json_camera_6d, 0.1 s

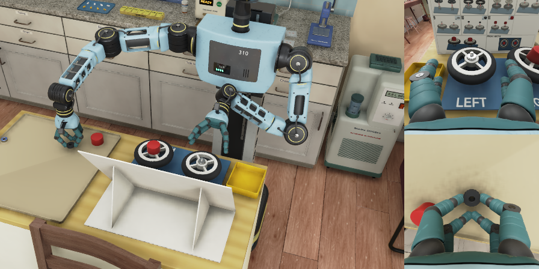R -499 25 1623, -3 76 65, -100 -1 -4, 22, tips 18 -19 130, 19 20 131, -19 5 130, -19 -5 130. L 23 32 1523, -31 84 -44, -95 -23 22, 112, tips 19 66 131, 19 -66 131, -19 -66 131, -19 66 131. Base. Camera 1112, 4 -76 -64
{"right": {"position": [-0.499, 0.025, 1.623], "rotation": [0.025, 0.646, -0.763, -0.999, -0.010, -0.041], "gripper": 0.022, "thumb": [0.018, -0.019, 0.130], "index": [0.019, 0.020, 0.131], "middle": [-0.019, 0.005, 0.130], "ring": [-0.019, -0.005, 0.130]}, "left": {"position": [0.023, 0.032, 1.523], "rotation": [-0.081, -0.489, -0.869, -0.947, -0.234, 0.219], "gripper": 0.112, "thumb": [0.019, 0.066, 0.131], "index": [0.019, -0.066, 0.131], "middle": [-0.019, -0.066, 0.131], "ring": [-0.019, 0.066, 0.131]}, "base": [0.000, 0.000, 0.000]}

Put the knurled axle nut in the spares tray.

{"right": {"position": [-0.499, 0.032, 1.630], "rotation": [0.024, 0.642, -0.766, -0.999, -0.013, -0.042], "gripper": 0.007, "thumb": [0.018, -0.004, 0.125], "index": [0.019, -0.003, 0.122], "middle": [-0.019, -0.014, 0.119], "ring": [-0.019, 0.014, 0.119]}, "left": {"position": [0.024, 0.032, 1.524], "rotation": [-0.080, -0.489, -0.868, -0.947, -0.234, 0.219], "gripper": 0.112, "thumb": [0.019, 0.066, 0.131], "index": [0.019, -0.066, 0.131], "middle": [-0.019, -0.066, 0.131], "ring": [-0.019, 0.066, 0.131]}, "base": [0.000, 0.000, 0.000]}
